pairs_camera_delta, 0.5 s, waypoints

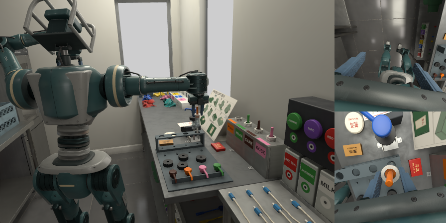R 178 13 1283, 1 88 47, 98 -10 17, 40. L -539 -216 1219, 5 96 28, 100 -3 -9, 110. Base. Camera 595, -5 -96 -28

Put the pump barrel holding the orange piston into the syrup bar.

R: position x=+45 y=-70 z=-29 rotation rx=+0.1 ry=+9.7 rz=+3.0 grip=-3 | L: position x=+0 y=+0 z=+0 | base forward=+0 left=+0 turn_left=+0.0
